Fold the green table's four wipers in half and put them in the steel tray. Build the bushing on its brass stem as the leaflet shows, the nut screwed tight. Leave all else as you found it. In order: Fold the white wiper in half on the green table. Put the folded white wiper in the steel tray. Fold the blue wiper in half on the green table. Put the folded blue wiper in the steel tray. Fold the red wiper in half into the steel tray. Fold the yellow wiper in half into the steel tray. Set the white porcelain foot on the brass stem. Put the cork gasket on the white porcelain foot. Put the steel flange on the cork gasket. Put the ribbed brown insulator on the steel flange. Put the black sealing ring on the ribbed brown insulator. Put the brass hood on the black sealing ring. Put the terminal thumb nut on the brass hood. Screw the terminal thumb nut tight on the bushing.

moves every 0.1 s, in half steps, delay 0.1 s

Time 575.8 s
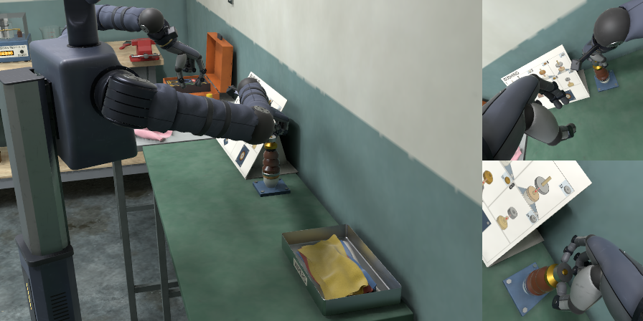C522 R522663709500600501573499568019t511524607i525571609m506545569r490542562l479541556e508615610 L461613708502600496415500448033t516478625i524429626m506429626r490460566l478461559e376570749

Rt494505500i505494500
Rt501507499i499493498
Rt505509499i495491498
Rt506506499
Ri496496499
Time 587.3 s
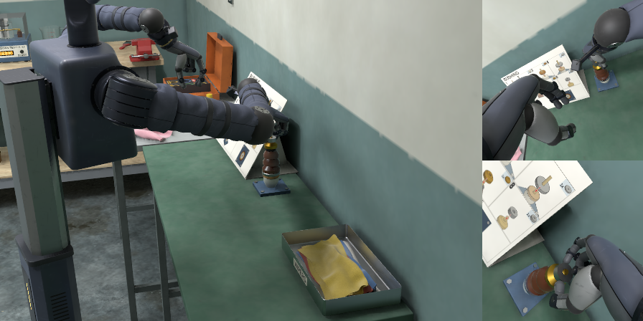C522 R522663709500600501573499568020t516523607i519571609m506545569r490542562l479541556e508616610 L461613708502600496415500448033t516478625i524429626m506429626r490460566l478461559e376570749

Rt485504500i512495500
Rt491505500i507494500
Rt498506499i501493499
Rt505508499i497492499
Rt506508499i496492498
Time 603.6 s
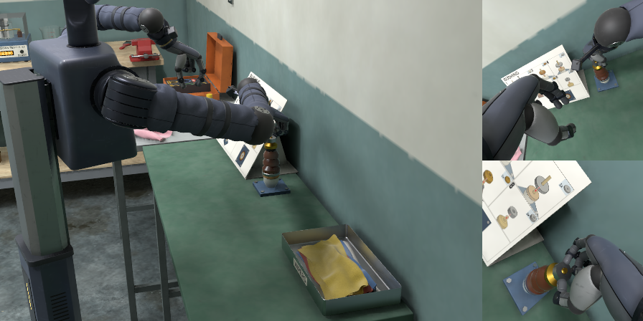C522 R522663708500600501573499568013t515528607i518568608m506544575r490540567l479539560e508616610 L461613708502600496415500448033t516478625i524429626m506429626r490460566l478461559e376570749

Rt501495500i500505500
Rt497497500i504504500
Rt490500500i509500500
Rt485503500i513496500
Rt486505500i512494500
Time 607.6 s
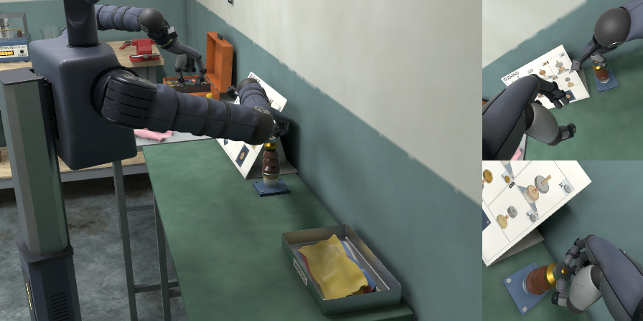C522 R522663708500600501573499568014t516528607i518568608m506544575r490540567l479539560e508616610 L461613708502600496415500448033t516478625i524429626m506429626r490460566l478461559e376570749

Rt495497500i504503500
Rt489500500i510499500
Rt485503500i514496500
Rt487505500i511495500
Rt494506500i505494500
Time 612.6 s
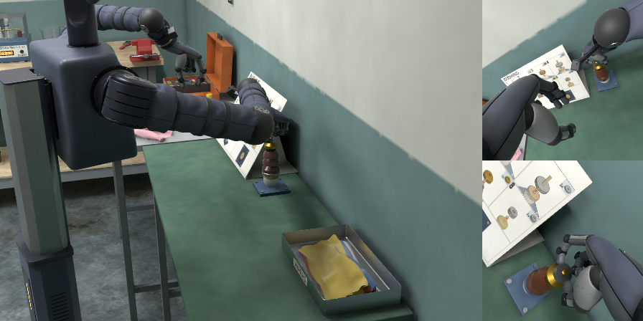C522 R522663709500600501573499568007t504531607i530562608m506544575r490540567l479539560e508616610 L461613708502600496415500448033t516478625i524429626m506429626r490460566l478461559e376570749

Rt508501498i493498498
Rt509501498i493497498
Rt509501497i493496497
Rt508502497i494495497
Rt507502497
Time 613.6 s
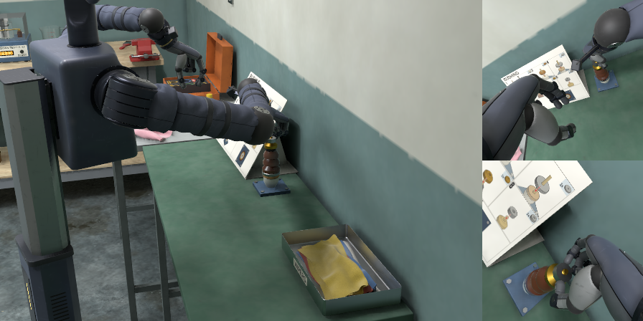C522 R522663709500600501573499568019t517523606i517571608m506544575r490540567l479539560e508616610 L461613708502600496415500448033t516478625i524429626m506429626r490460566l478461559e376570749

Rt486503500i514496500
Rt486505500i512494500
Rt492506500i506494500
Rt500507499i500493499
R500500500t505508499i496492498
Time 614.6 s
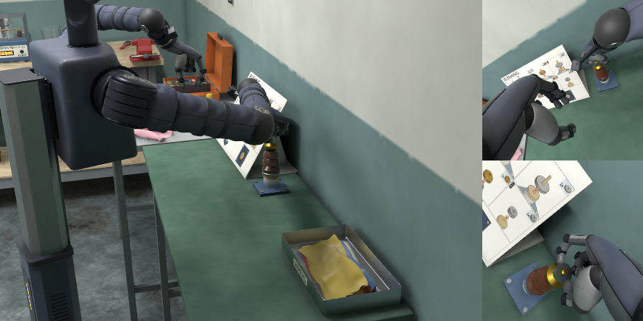C522 R522663709500600501573499568007t504531606i530563607m506544575r490540567l479539560e508616610 L461613708502600496415500448033t516478625i524429626m506429626r490460566l478461559e376570749

Rt509501498i493497498
Rt509501498i493496498
Rt509501498i494495498
Rt508502497i495494497
Rt504496499i496500499
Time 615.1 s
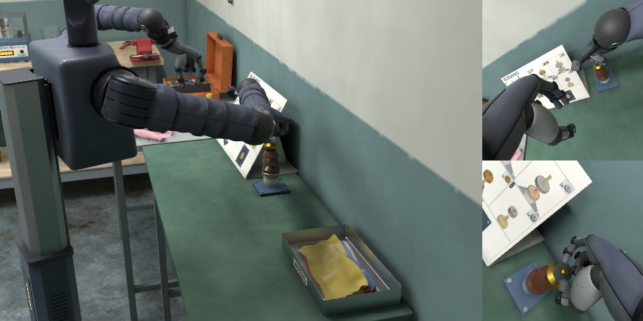C522 R522663708500600501573499568012t513529607i521568608m506544575r490540567l479539560e508616610 L461613708502600496415500448033t516478625i524429626m506429626r490460566l478461559e376570749

Rt502496499i498503499
Rt501495500i499505500
Rt499497500i502504500
Rt493499500i507502500
Rt487501500i512498500
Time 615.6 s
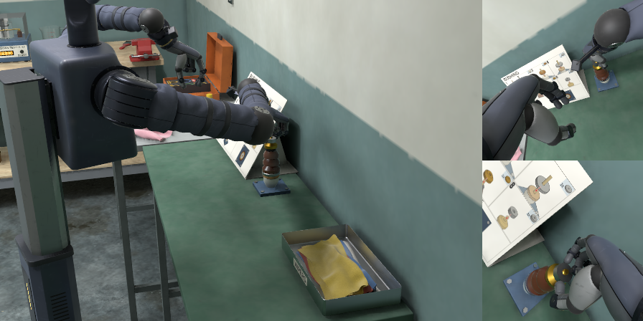C522 R522663709500600501573499568020t517523607i518572608m506544575r490540567l479539560e508616610 L461613708502600495415500448033t516478625i524429626m506429626r490460566l478461559e376570749

Rt485504500i513495500
Rt490505500i509494500
Rt497507499i502493499
Rt503508499i497492499
Rt505508499i495492498
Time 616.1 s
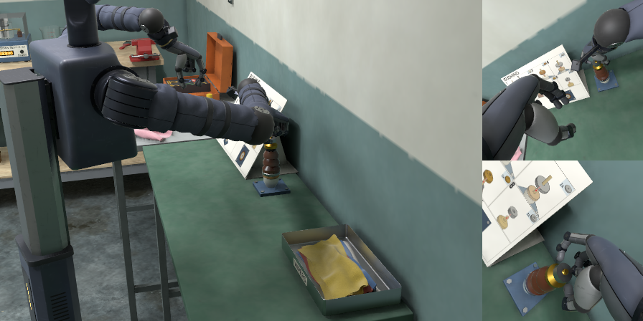C522 R522663709500600501573499568013t501528606i532566607m506544575r490540567l479539560e508616610 L461613708502600496415500448033t516478625i524429626m506429626r490460566l478461559e376570749

Rt505505500
Rt505503499
Rt507502499i496497498
Rt507501498i494498498
Rt509501498i493498498
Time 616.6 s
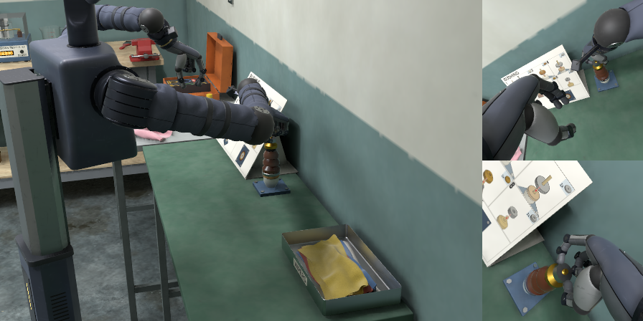C522 R522663709500600501573499568007t504531607i530563608m506544575r490540567l479539560e508616610 L461613708502600496415500448033t516478625i524429626m506429626r490460566l478461559e376570749

Rt509501498i493497498
Rt509501498i493496498
Rt508502497i494495497
Rt506502497
Rt503496499i498501499
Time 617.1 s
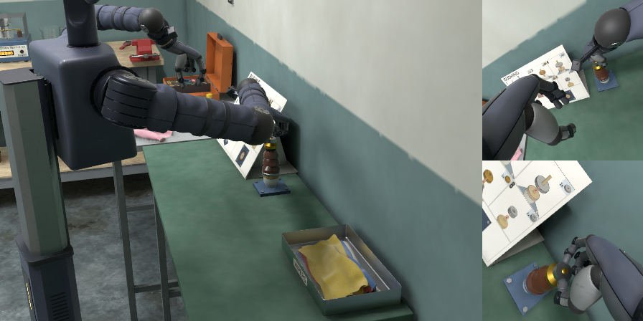C522 R522663708500600501573499568012t513529607i520568608m506544575r490540567l479539560e508616610 L461613708502600496415500448033t516478625i524429626m506429626r490460566l478461559e376570749

Rt501495500i499504500
Rt500495500i501505500
R500500500t495497500i505503500
Rt489500500i510499500
Rt485503500i513496500
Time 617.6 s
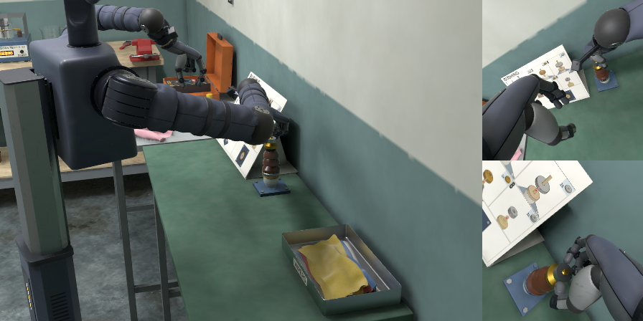C522 R522663709500600501573499568021t516522607i519572607m506544575r490540567l479539560e508616610 L461613708502600496415500448033t516478625i524429626m506429626r490460566l478461559e376570749

Rt487505500i511495500
Rt494506500i505494500
Rt501508499i499492499
Rt506509498i496491498
Rt506506499i496494498
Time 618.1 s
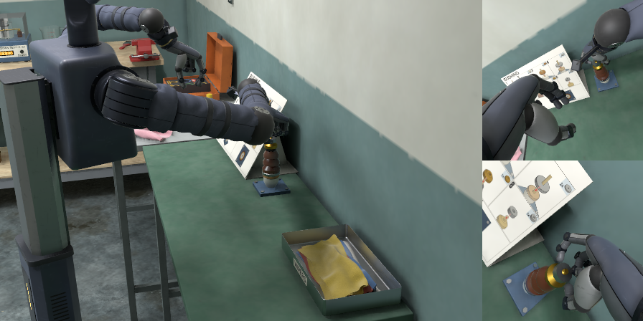C522 R522664709500600501573499568011t501529607i532565607m506544575r490540567l479539560e508616610 L461613708502600496415500448033t516478625i524429626m506429626r490460566l478461559e376570749

Rt505503500
Rt506502499i496497498
Rt507502499i495498498
Rt508501498i494498498
Rt509501498i493497498
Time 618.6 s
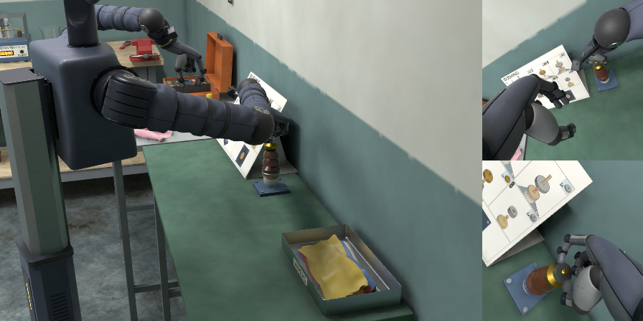C522 R522663709500600501573499568008t505531607i529564608m506544575r490540567l479539560e508616610 L461613708502600496415500448033t516478625i524429626m506429626r490460566l478461559e376570749

Rt509501498i493496498
Rt508502498i493495498
Rt507502497
Rt503496499i496500499
Rt502496499i499503499
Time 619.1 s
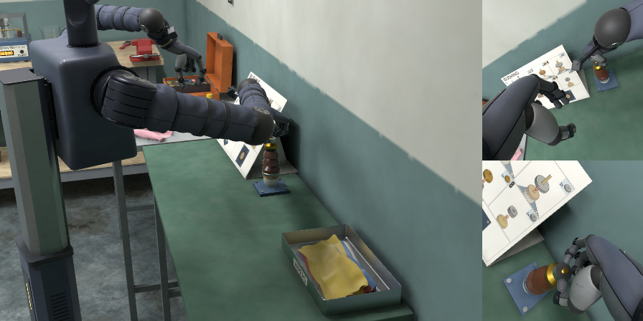C522 R522663708500600501573499568013t515528607i519568608m506544575r490540567l479539560e508616610 L461613708502600496415500448033t516478625i524429626m506429626r490460566l478461559e376570749

Rt501495500i500505500
R498500501t498497500i503504500
Rt492499500i508501500
Rt486502500i512497500
Rt486504500i513495500
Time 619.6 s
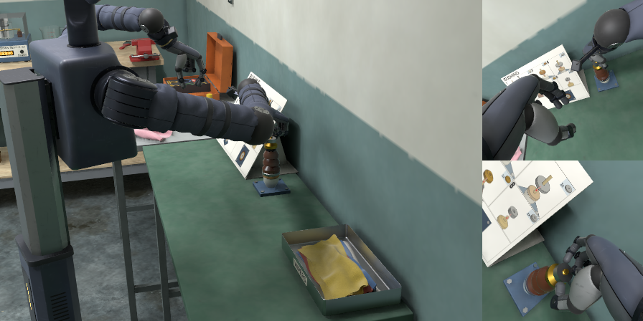C522 R522664709500600501573499568021t514523607i521572608m506544575r490540567l479539560e508616610 L461613708502600496415500448033t516478625i524429626m506429626r490460566l478461559e376570749

Rt491505500i507494500
Rt498507499i501493499
Rt504508499i497492498
Rt506508499i496492498
Rt506504500i497495499
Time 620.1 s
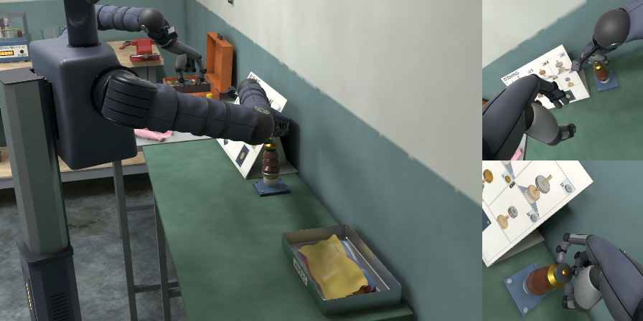C522 R522664709500600501573499568008t502530606i531563607m506544575r490540567l479539560e508616610 L461613708502600496415500448033t516478625i524429626m506429626r490460566l478461559e376570749

Rt505503499i496497499
Rt506502499i495498499
Rt507502498i494498498
Rt509501498i494498498
Rt509501497i493497497
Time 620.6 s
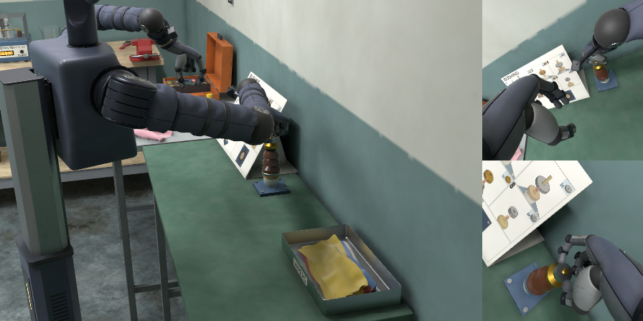C522 R522663709500600501573499568009t506531607i528565608m506544575r490540567l479539560e508616610 L461613708502600496415500448033t516478625i524429626m506429626r490460566l478461559e376570749

Rt509501497i493495497
Rt508502497i494495497
Ri497494498
Rt502496499i498502500
Rt501495499i500505500
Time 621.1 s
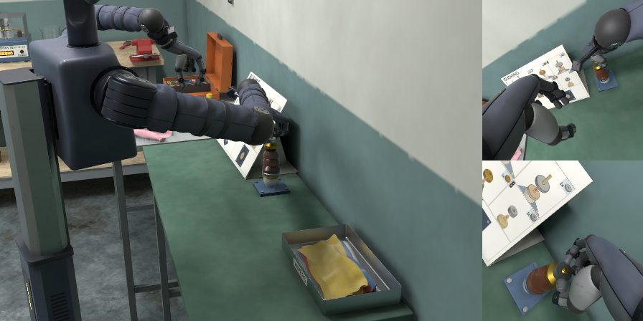C522 R522664708500600501573499568013t516528607i518568608m506544575r490540567l479539560e508616610 L461613708502600496415500448033t516478625i524429626m506429626r490460566l478461559e376570749

Rt499495500i501505500
Rt494498500i506502500
Rt488501500i511498500
Rt485504500i514495500
Rt489505500i510494500
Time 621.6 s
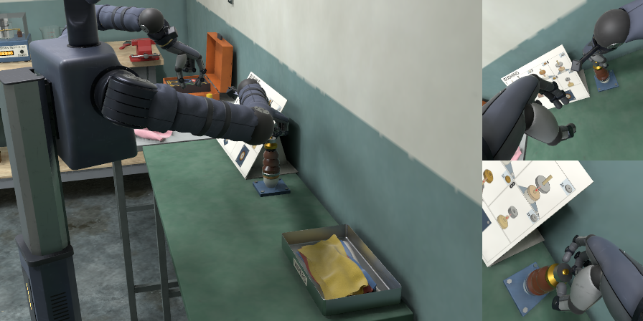C522 R522664709500600501573499568020t511523606i523572608m506544575r490540567l479539560e508616610 L461613708502600496415500448033t516478625i524429626m506429626r490460566l478461559e376570749

Rt495506500i503494499
Rt502507500i498492499
Rt505508499i495492498
Rt506505499
Rt505503499
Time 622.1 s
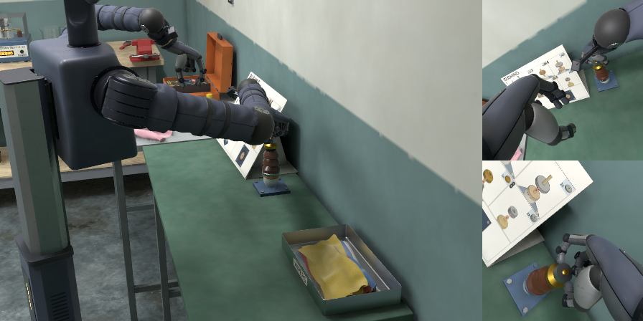C522 R522664709500600501573499568007t502531606i530562607m506544575r490540567l479539560e508616610 L461613708502600496415500448033t516478625i524429626m506429626r490460566l478461559e376570749

Rt506502499i496497499
Rt507502498i495498498
Rt508501498i493498498
Rt509501498i493497498
Rt509501498i493496498
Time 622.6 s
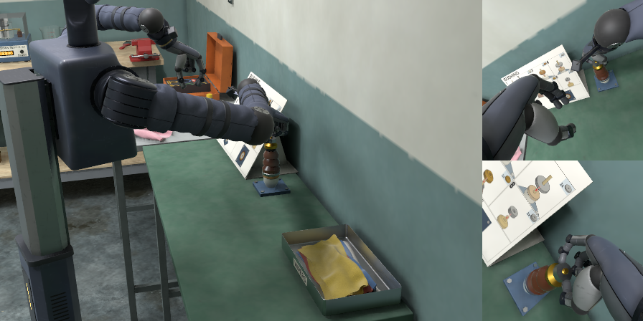C522 R522663709500600501573499568009t507531607i527566608m506544575r490540567l479539560e508616610 L461613708502600496415500448033t516478625i524429626m506429626r490460566l478461559e376570749

Rt508502497i494495497
Rt507503497
Rt503496499i497501499
Rt502495499i499504500
Rt501495499i500505500
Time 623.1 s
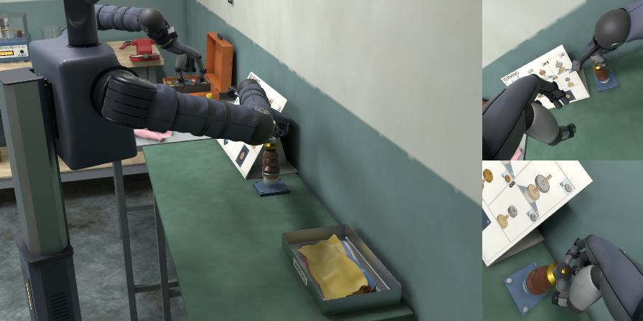C522 R522664708500600501573499568014t516527607i518568607m506544575r490540567l479539560e508616610 L461613708502600496415500448033t516478625i524429626m506429626r490460566l478461559e376570749

R500500500t497497500i504504500
Rt490500500i509500500
Rt485503500i513496500
Rt486505500i512494500
Rt492505500i506494500
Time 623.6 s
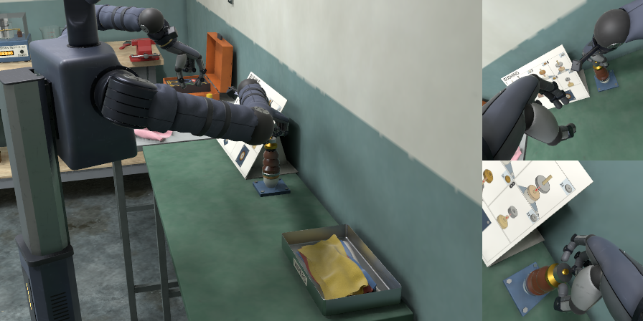C522 R522664709500600501573499568019t508523606i526571608m506544575r490540567l479539560e508616610 L461613708502600496415500448033t516478625i524429626m506429626r490460566l478461559e376570749

Rt500507500i500493499
Rt505508499i496492498
Rt507507499i496493498
Ri497496499
Rt505503499i496497499
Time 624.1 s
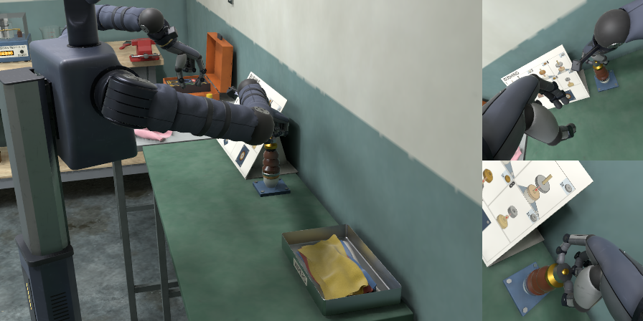C522 R522664709500600501573499568007t503532606i530562607m506544575r490540567l479539560e508616610 L461613708502600496415500448033t516478625i524429626m506429626r490460566l478461559e376570749

Rt506502499i495497498
Rt508501499i494498498
Rt509501498i493497498
Rt509501498i493496498
Rt509502497i494495497
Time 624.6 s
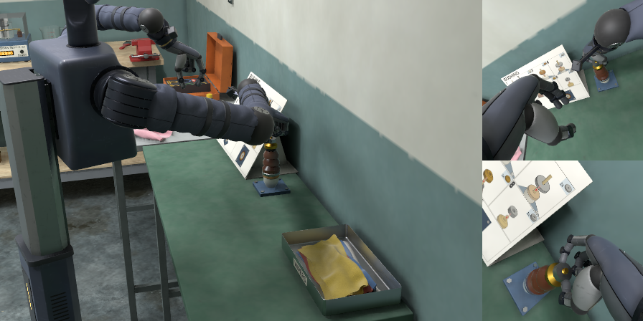C522 R522664708500600501573499568010t508530607i525567608m506544575r490540567l479539560e508616610 L461613708502600496415500448033t516478625i524429626m506429626r490460566l478461559e376570749

Rt507502497i495494497
Rt504496499i497500499
Rt502496499i498502499
Rt501495500i500505500
Rt499497500i502504500
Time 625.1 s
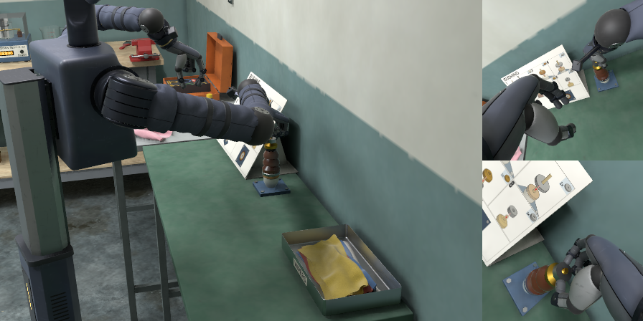C522 R522664709500600501573499568016t516525607i517568607m506544575r490540567l479539560e508616610 L461613708502600496415500448033t516478625i524429626m506429626r490460566l478461559e376570749

Rt493499500i507502500
Rt487501500i512498500
Rt485504500i513495500
Rt490505500i509494500
Rt497507500i502493500
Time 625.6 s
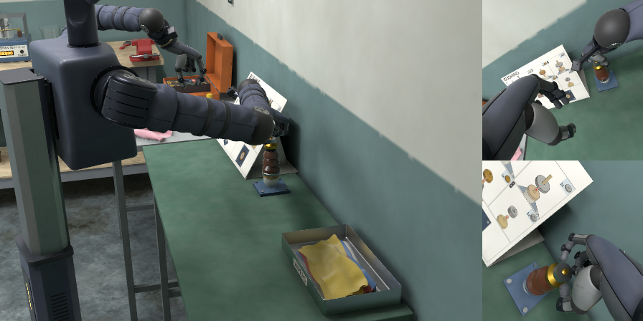C522 R522664709500600501573499568018t505524607i529570608m506544575r490540567l479539560e508616610 L461613708502600496415500448033t516478625i524429626m506429626r490460566l478461559e376570749

Rt503508499i497492499
Rt505508499i495492498
Rt505505499
Rt505503499i496497498
Rt506502499
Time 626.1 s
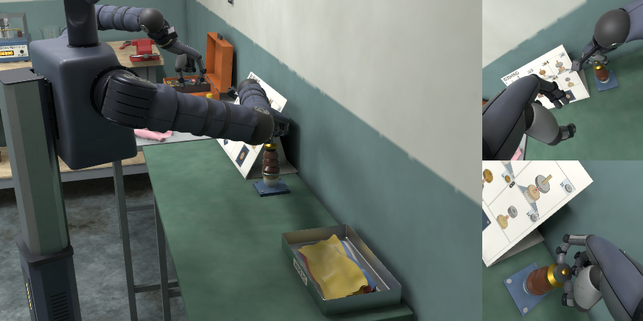C522 R522664709500600501573499568006t503532606i530562607m506544575r490540567l479539560e508616610 L461613708502600496415500448033t516478625i524429626m506429626r490460566l478461559e376570749

Rt507501499i494498498
Rt509501498i494498498
Rt510501498i493497498
Rt509501497i493496497
Rt508502497i494495497
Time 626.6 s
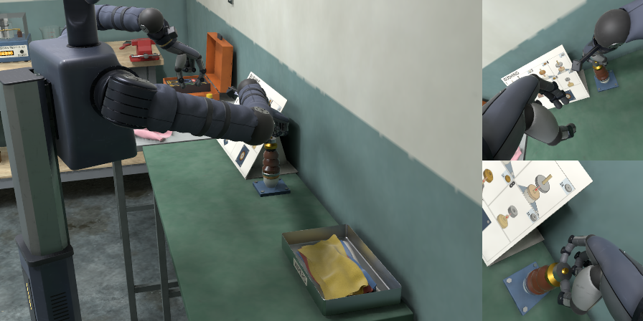C522 R522664708500600501573499568011t510530607i524567608m506544575r490540567l479539560e508616610 L461613708502600496415500448033t516478625i524429626m506429626r490460566l478461559e376570749

Rt506502497
Rt503496499i498501499
Rt501495500i499504500
Rt500495500i501505500
R498500501t495497500i505503500
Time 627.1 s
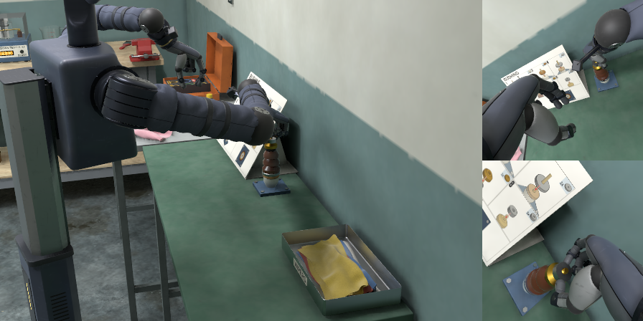C522 R522664709500600501573499568017t517525606i517569607m506544575r490540567l479539560e508616610 L461613708502600496415500448033t516478625i524429626m506429626r490460566l478461559e376570749

Rt489500500i510499500
Rt485503500i513496500
Rt487505500i511495500
Rt494506500i505494500
Rt501508499i499492499
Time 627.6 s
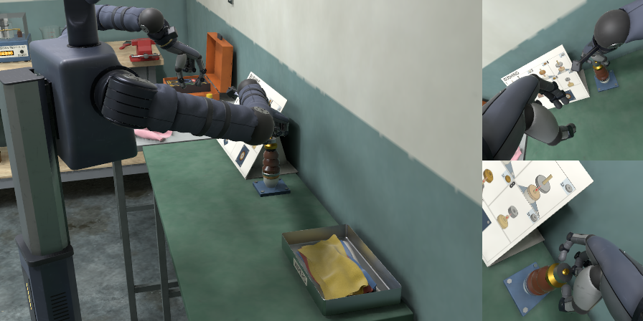C522 R522664709500600501573499568017t502525607i531569608m506544575r490540567l479539560e508616610 L461613708502600496415500448033t516478625i524429626m506429626r490460566l478461559e376570749

Rt505509498i495491498
Rt506506499
hold
Rt506502499i496497498
Rt507502499i495498498
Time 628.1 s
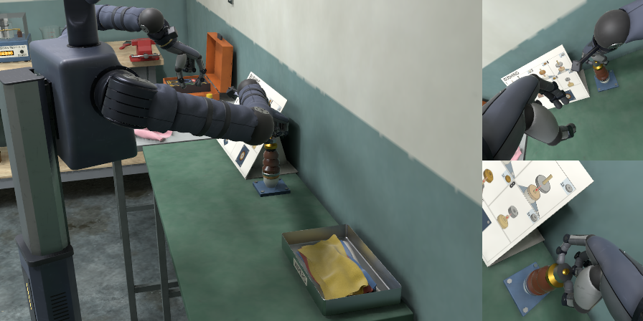C522 R522664709500600501573499568007t503531606i530562607m506544575r490540567l479539560e508616610 L461613708502600496415500448033t516478625i524429626m506429626r490460566l478461559e376570749

Rt508501498i494498498
Rt509501498i493497498
Rt509501498i493496498
Rt509502498i494495498
Rt507502497i495494497
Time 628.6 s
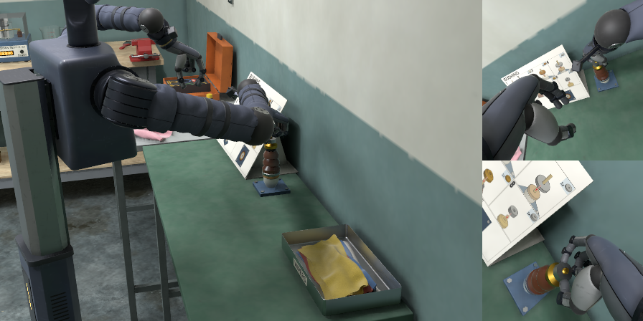C522 R522664708500600501573499568012t511529607i523568608m506544575r490540567l479539560e508616610 L461613708502600496415500448033t516478625i524429626m506429626r490460566l478461559e376570749

Rt504496499i497500499
Rt502496499i499503499
Rt501495499i500505500
Rt497497500i502504500
Rt492499500i508501500
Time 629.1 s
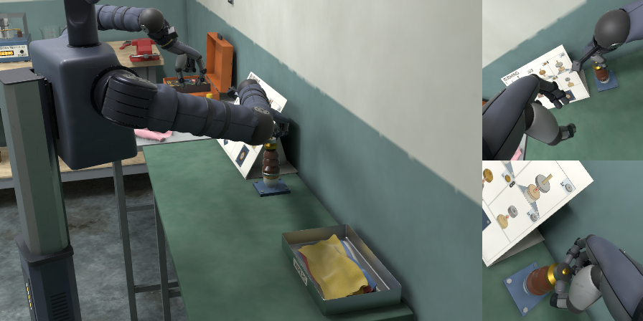C522 R522664709500600501573499568018t517524606i518570607m506544575r490540567l479539560e508616610 L461613708502600496415500448033t516478625i524429626m506429626r490460566l478461559e376570749

Rt486502500i513497500
Rt486504500i513495500
Rt491505500i507494500
Rt498507500i501493500
Rt504509499i497492498
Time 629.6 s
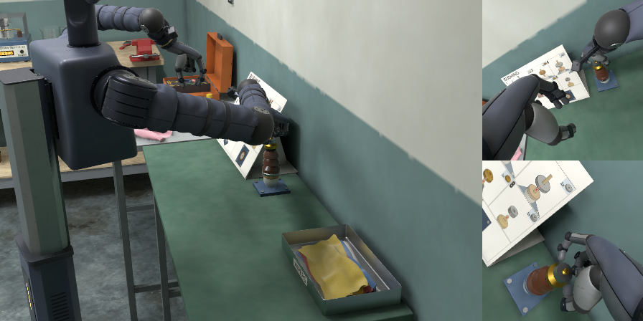C522 R522664709500600501573499568015t501526606i532568608m506544575r490540567l479539560e508616610 L461613708502600496415500448033t516478625i524429626m506429626r490460566l478461559e376570749

Rt506509499i496492498
Rt505504499i496495498
Rt505503499i496497499
Rt506502499i495497498
Rt507502499i494498498
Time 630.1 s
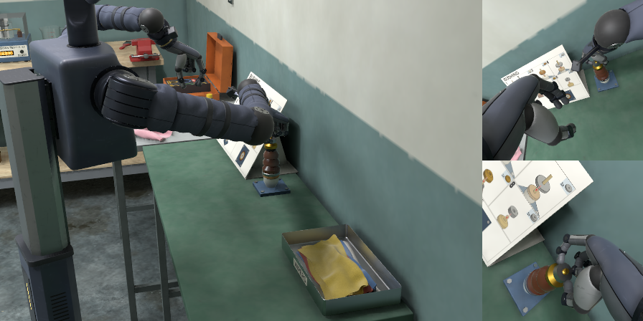C522 R522664709500600501573499568007t504531606i530563607m506544575r490540567l479539560e508616610 L461613708502600496415500448033t516478625i524429626m506429626r490460566l478461559e376570749

Rt509501498i494498498
Rt510501498i493497498
Rt509501497i493495497
Rt508502497
hold
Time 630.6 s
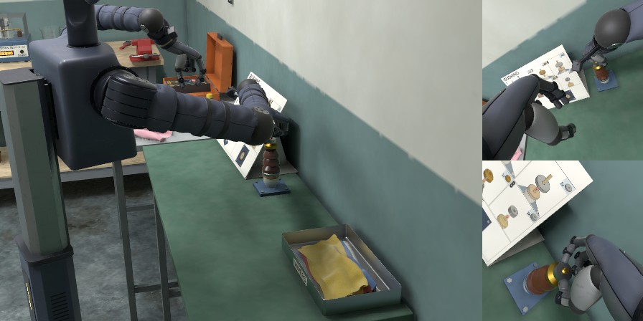C522 R522664708500600501573499568012t513529607i521568608m506544575r490540567l479539560e508616610 L461613708502600496415500448033t516478625i524429626m506429626r490460566l478461559e376570749

Rt502496499i498502499
Rt501495500i499505500
Rt500495500i501505500
R500500500t495498500i506503500
Rt488501500i511498500
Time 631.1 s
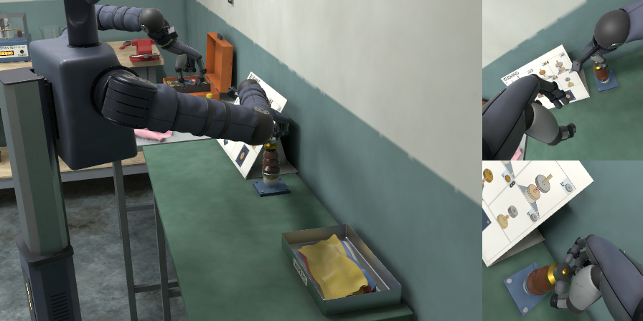C522 R522664709500600501573499568020t516523607i517572608m506544575r490540567l479539560e508616610 L461613708502600496415500448033t516478625i524429626m506429626r490460566l478461559e376570749

Rt485504500i514495500
Rt488505500i509494500
Rt495506499i503494499
Rt502507499i498492499
Rt506508498i496492498
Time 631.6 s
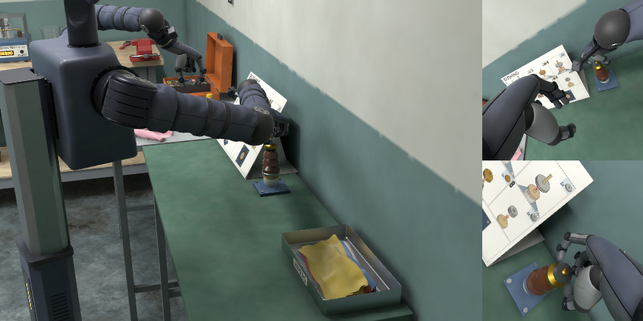C522 R522664709500600501573499568013t500528607i532567607m506544575r490540567l479539560e508616610 L461613708502600496415500448033t516478625i524429626m506429626r490460566l478461559e376570749

Rt506505500
Rt505503500i497497499
Rt506502499i496497498
Rt507502498i494498498
Rt508501498i493498498
